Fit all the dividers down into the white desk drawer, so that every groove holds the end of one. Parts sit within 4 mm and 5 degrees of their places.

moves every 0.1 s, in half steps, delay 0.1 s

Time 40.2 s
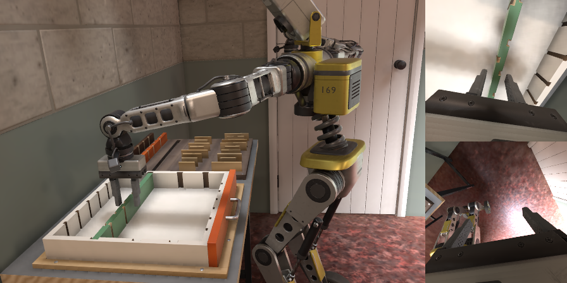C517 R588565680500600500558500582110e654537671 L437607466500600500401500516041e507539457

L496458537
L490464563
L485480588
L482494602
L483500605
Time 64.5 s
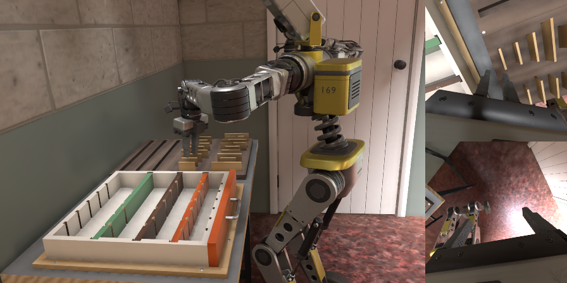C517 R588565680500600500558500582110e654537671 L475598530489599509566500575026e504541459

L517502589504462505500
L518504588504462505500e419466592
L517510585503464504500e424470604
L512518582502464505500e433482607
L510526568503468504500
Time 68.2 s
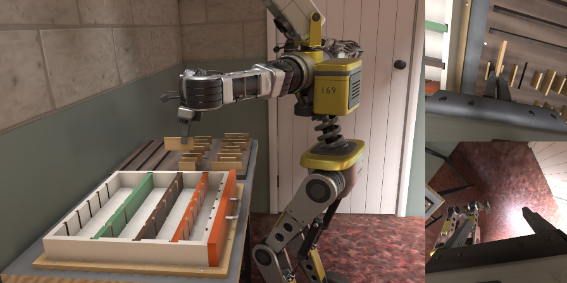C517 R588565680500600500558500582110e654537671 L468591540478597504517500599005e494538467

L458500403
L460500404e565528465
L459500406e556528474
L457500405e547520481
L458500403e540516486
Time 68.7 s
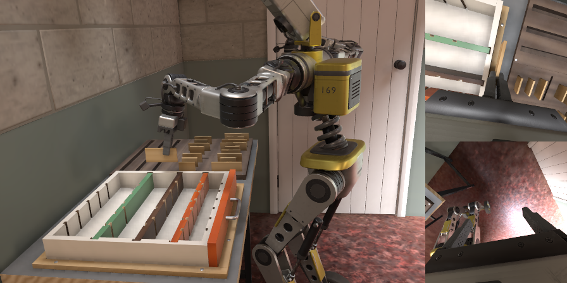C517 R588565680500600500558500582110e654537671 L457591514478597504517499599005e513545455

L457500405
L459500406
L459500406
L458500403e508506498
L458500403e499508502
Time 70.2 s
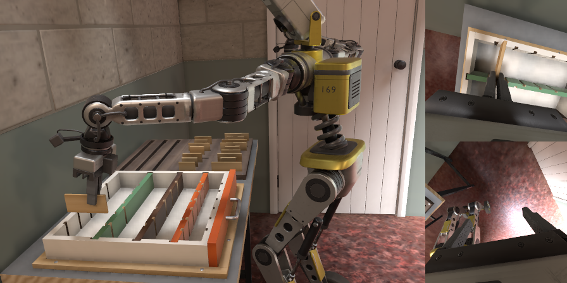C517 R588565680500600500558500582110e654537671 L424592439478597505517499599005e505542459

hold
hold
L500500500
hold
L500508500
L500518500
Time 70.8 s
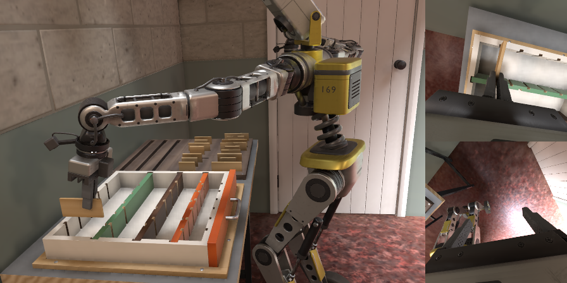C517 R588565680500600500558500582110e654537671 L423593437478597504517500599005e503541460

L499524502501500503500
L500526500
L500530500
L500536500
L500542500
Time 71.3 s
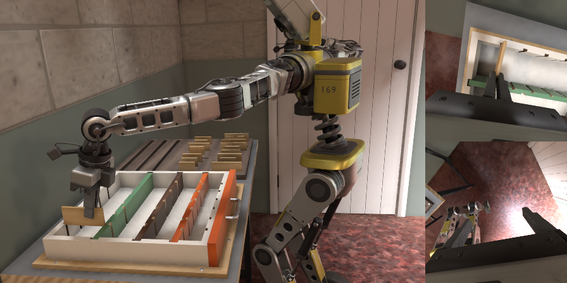C517 R588565680500600500558500582110e654537671 L423599437476597504517500599005e503541460

L500546500
L499538502
L500526500
L501514498
L501506498
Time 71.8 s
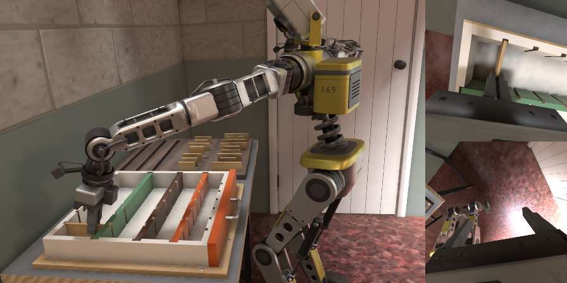C517 R588565680500600500558500582110e654537671 L423609437476597504517500599005e501541461

hold
hold
L500504500500500500521
hold
hold
hold
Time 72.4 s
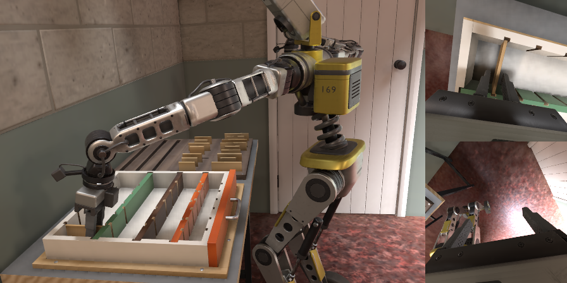C517 R588565680500600500558500582110e654537671 L423610437477597504516500599025e501541461

L500494500
L499486502
L499476502
L500464500
L508456511501500498500e520512488
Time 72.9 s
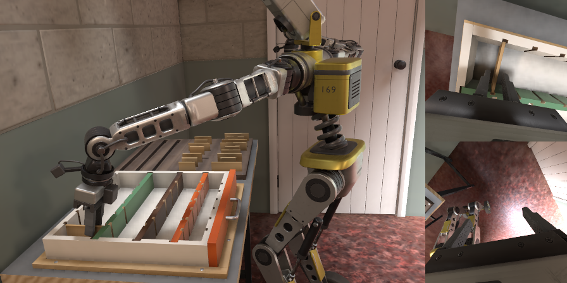C517 R588565680500600500558500582110e654537671 L423608437476597504517500599026e502541461

L519454536500500496500
L531462559
L543478579497500496500
L549494594498500495500
L548500598e538514485
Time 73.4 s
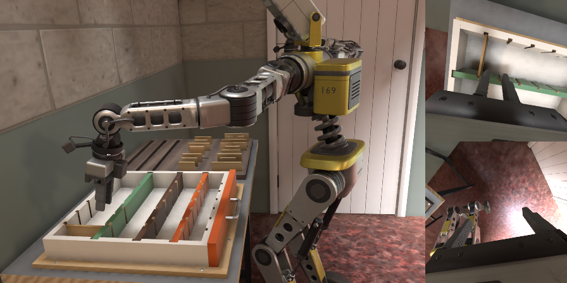C517 R588565680500600500558500582110e654537671 L429598449479598503516500599026e512545455

L550502599502500497500e534516489
L549502601502500497500
L549504601501500494500
L549504601501500494500
L552502600501502494500e500502500
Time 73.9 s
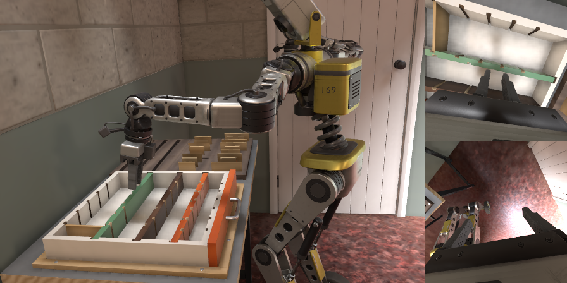C517 R588565680500600500558500582110e654537671 L442597475482598502516501599026e521547452

L552502600501502494500e492500502
L549502601501500494500e481496505
L550504599501500494500e472492509
L550502599e465490513
L550502599500500496500e454486518
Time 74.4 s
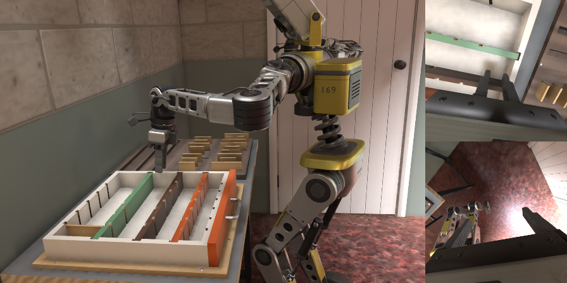C517 R588565680500600500558500582110e654537671 L456597502486599502516501599026e518546453

L548500598501500494500
L549500596501500494500
L551500597500500496500
L554502596500500496500
L555502595500500496500
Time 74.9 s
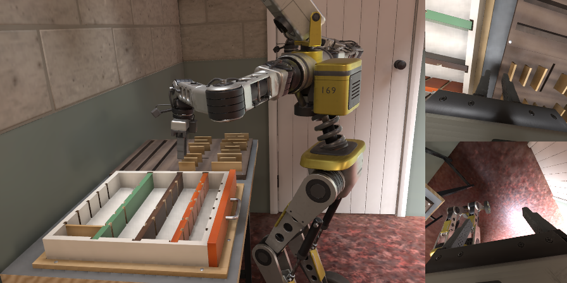C517 R588565680500600500558500582110e654537671 L470598528489599501516500599026e502541460

L556500593500500496500e423470572
L559498590500500496500e424468586
L563500588500500496500e430468596
L568502584500500496500
L575500579500500496500
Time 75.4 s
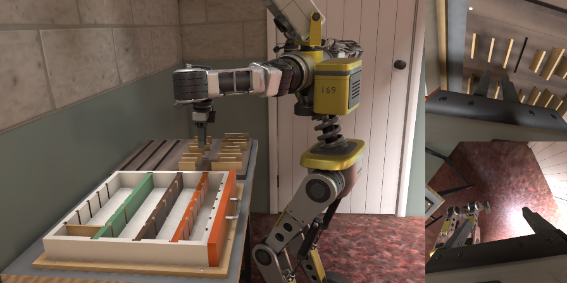C517 R588565680500600500558500582110e654537671 L484598551493600501516501599026e481533482

L580500574500500496500
L583502569501500494500
L578508569
L569520568500500496500e487502621
L555526558500500496500e496508598
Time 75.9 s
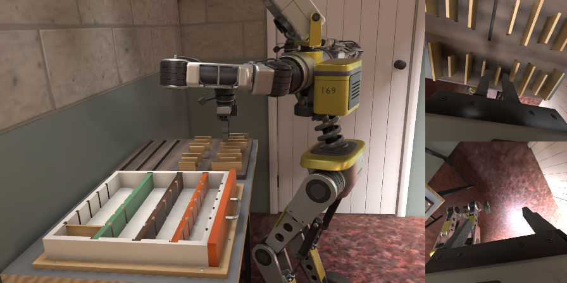C517 R588565680500600500558500582110e654538671 L507599573497600500516500599026e470530514

L533522539500500496500
L516514520
L506506510
L501502503501500498500
hold
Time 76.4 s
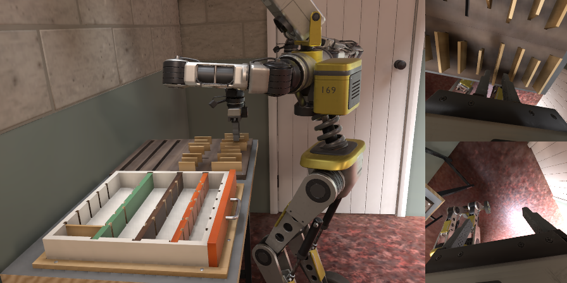C517 R588565680500600500558500582110e654537671 L516603583499600500516501599026e470532531

hold
hold
L501514498
L501528498
L498532499
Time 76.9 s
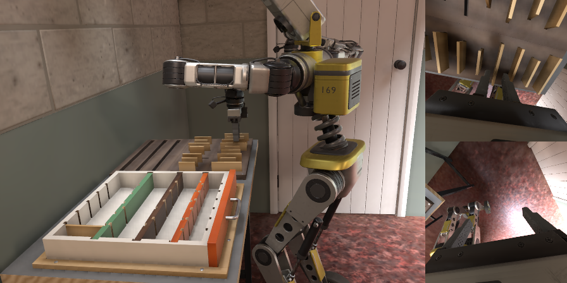C517 R588565680500600500558500582110e654537671 L516604583500600500516500599026e470533530

L499530502
L500522500
L500512500
L500504500
L500502500
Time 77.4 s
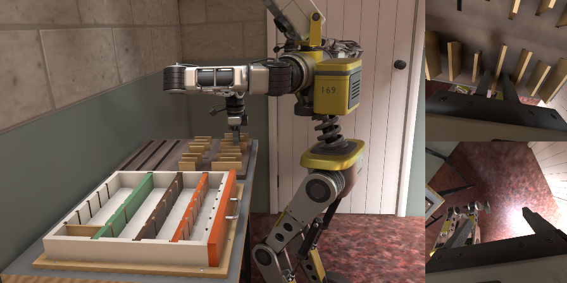C517 R588565680500600500558500582110e654537671 L516611583500600500516500599026e470537531

L500500500500500500474
hold
hold
hold
hold
L500490500
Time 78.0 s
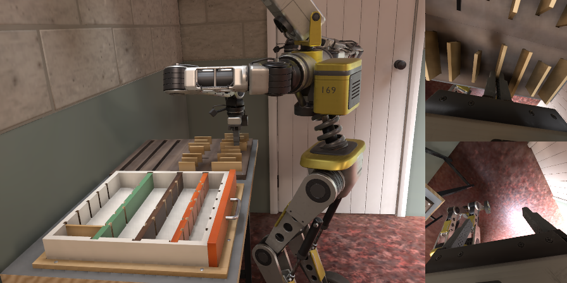C517 R588565680500600500558500582110e654537671 L516611583500600500516500599005e470537531

L500478500
L500462500
L499448497
L488434484e503458470
L475432470e503456442
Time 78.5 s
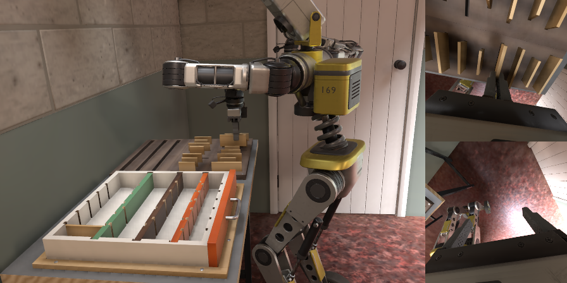C517 R588565680500600500558500582110e654537671 L516602582500600500516500599005e470533529

L458446449
L441466433
L432484421
L429496417
L432500416
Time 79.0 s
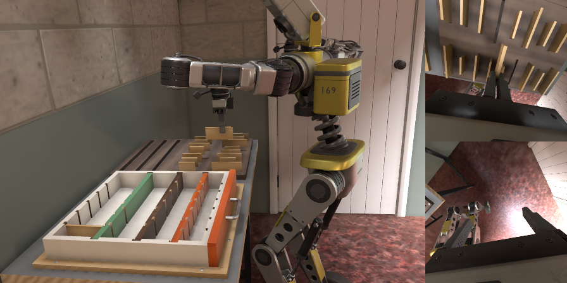C517 R588565680500600500558500582110e654537671 L503591568501600500516500599005e472528503

L434502413
L435502411
L436502409
L438500410
L439500409
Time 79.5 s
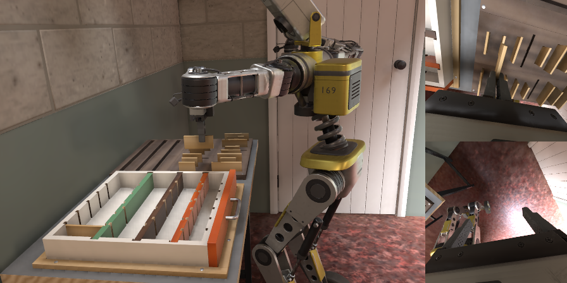C517 R588565680500600500558500582110e654537671 L483591542501600500516500599005e489536472

L439500409
L439500409
L441500410e555522467
L441500410
L441500410
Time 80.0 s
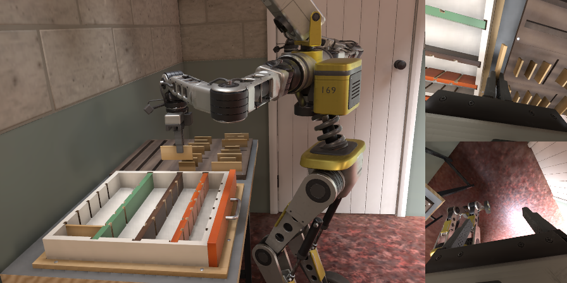C517 R588565680500600500558500582110e654537671 L467591517501600500516499599005e506542458

L440502407
L440500407
L441500410
L441500410e496504503
L441500410e494504503
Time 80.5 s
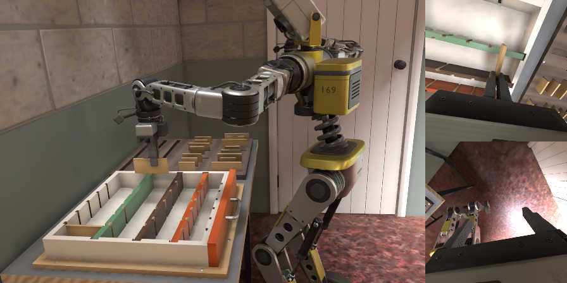C517 R588565680500600500558500582110e654537671 L451591492501600500516500599005e512544455

L441498410e484496507
L438498410e474492513
L438500410
L438500410
L440502414
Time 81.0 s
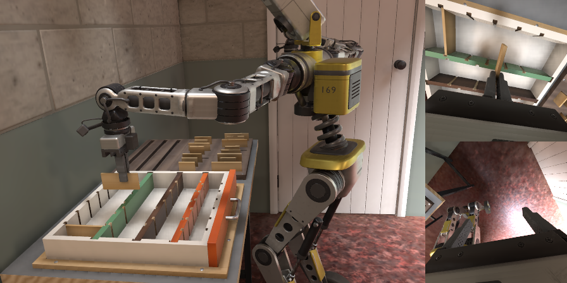C517 R588565680500600500558500582110e654537671 L435591466501600501516499599005e507543457

L444504423
L458506444
L473506467
L485504485
L495502497499500502500
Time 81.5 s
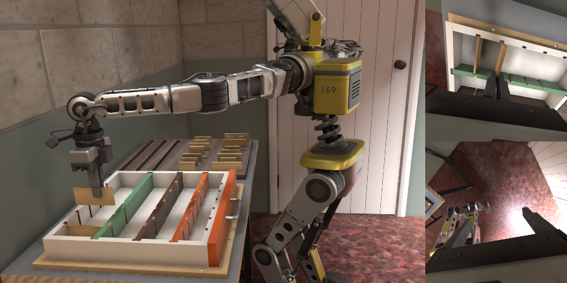C517 R588565680500600500558500582110e654537671 L424593450501600500516500599005e495538466

hold
hold
L499512502
L499524502
L500526500
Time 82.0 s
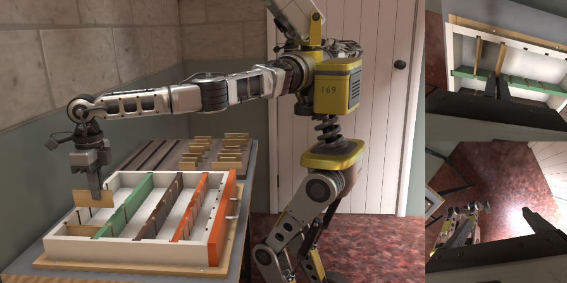C517 R588565680500600500558500582110e654537671 L424594450500600500516500599005e494538466

L500524500
L500532500
L500542500
L500544500
L500542500
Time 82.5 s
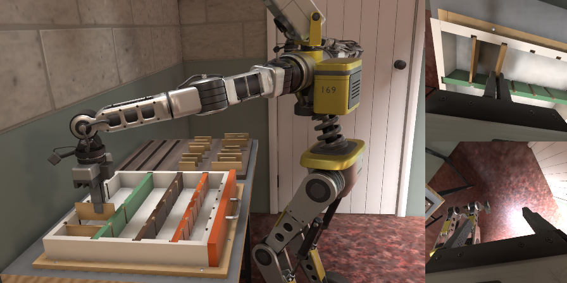C517 R588565680500600500558500582110e654537671 L424604450500600500516500599005e494539467

L500532500
L500522500
L500510500
hold
hold
L500502500501500498521
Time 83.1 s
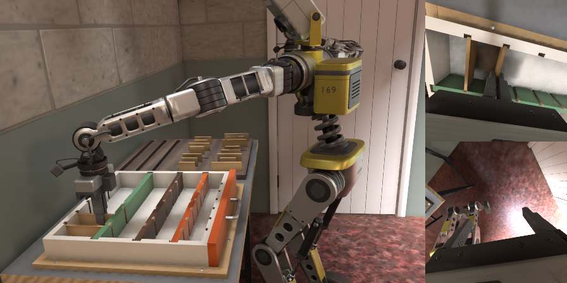C517 R588565680500600500558500582110e654537671 L424610451500600500516500599005e492540468

hold
L500502500500500500500
hold
L500494500
L500486500
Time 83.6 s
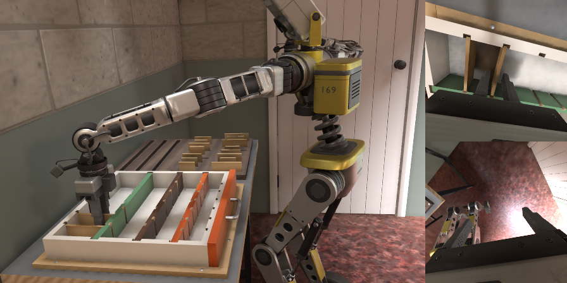C517 R588565680500600500558500582110e654537671 L424610451500600500516500599026e492540468

L500476500
L500464500
L508458514
L521454537
L538462560
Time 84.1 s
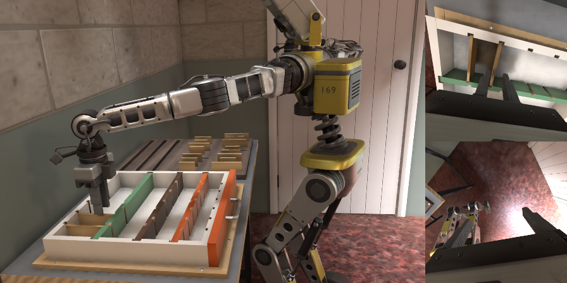C517 R588565680500600500558500582110e654537671 L425602453500600500516500599026e495539466

L552480579
L559494592e553518470
L561500596e540518477
L560500598e532512484
L560502598e522506489
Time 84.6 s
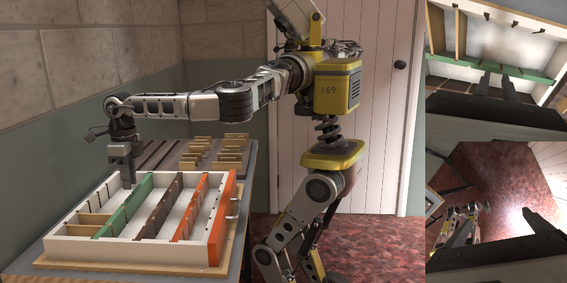C517 R588565680500600500558500582110e654537671 L440598475500600499516501599026e508543457

L560502598e512508495
L562502599
L563502597
L562502599
L560502598
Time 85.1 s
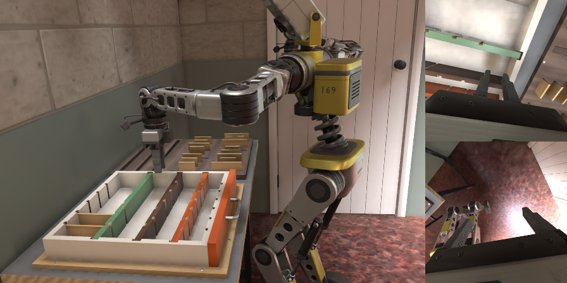C517 R588565680500600500558500582110e654537671 L456597501499600499516501599026e512544455

L560502598
L562502599
L561502596
L561500596
L561500596
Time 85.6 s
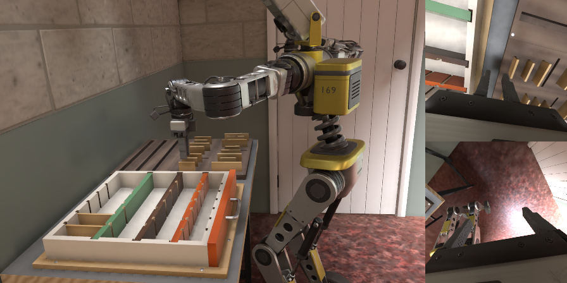C517 R588565680500600500558500582110e654537671 L473598528500600499516501599026e502540460

L558500597
L558502597e426472580
L559502595
L559498595
L561500596
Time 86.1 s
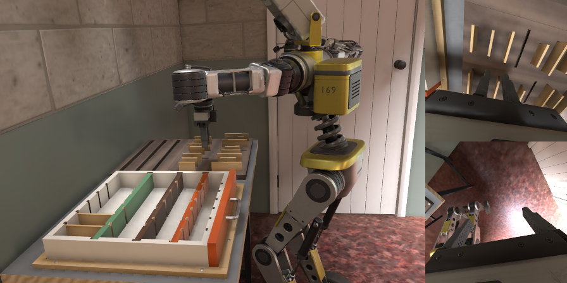C517 R588565680500600500558500582110e654537671 L489598554500600499516501599026e482534480

L558500597
L558500597e463484633
L559502595e475484630
L559508592
L554520588
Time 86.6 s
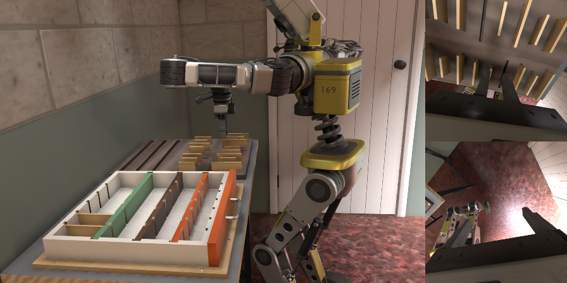C517 R588565680500600500558500582110e654537671 L506598580500600499516500599026e470530515

L544526573
L528522548
L514514524
L505506507
hold
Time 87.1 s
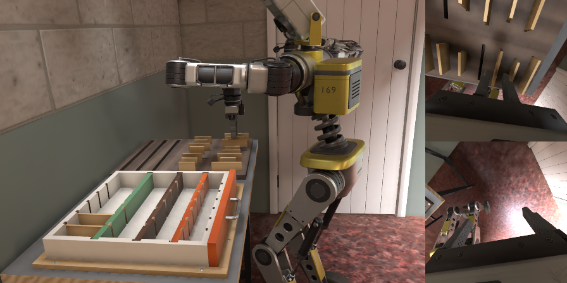C517 R588565680500600500558500582110e654537671 L514603594500600500516500599026e471533538

hold
L500514500
L500528500
L500534500
L498530499
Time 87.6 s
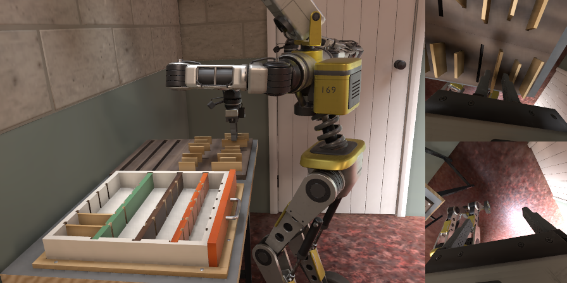C517 R588565680500600500558500582110e654537671 L514607594500600500516500599026e471535538

L498522499
L500512500
hold
L500502500
L500500500500500500474e501490503
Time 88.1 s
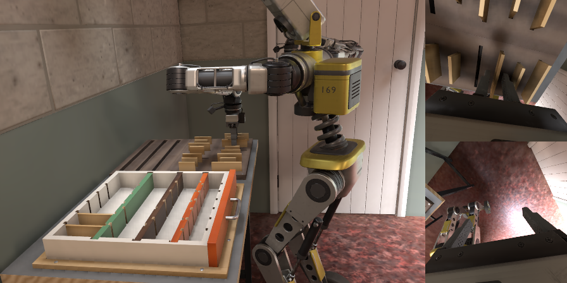C517 R588565680500600500558500582110e654537671 L514611594500600500516500599026e471538539

L500500500e501492503
hold
hold
L500498500
L500490500
L500480500
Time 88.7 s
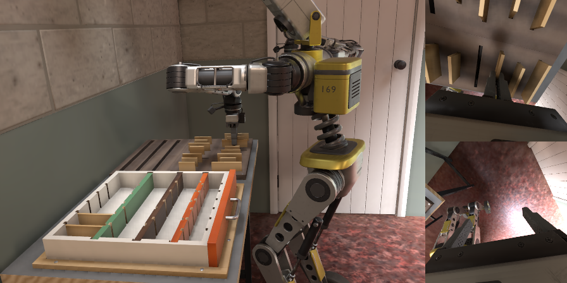C517 R588565680500600500558500582110e654537671 L514611594500600500516500599005e471537539

L500462500
L497446498
L490434485
L478432469
L463446447
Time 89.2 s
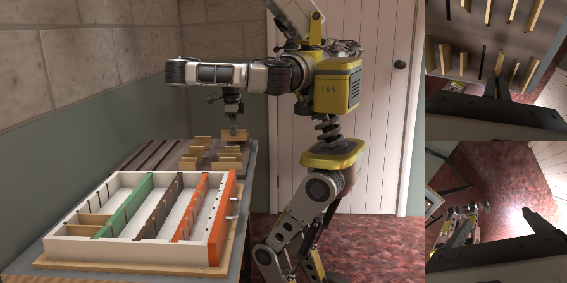C517 R588565680500600500558500582110e654537671 L514602593500600500516500599005e471531536

L450466429
L443484418
L439496413e515506378
L439500413e526510379
L439500413e537512381
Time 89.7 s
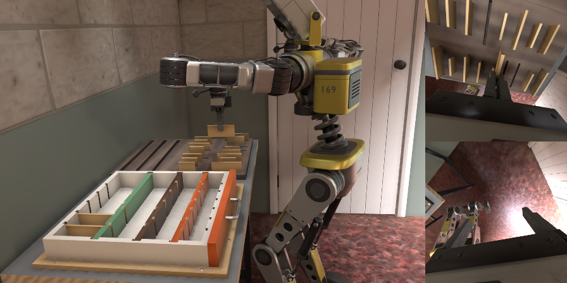C517 R588565680500600500558500582110e654537671 L500591573500600501516499599005e471528507

L438500410
L437500412
L439500413
L439500413
L437500412
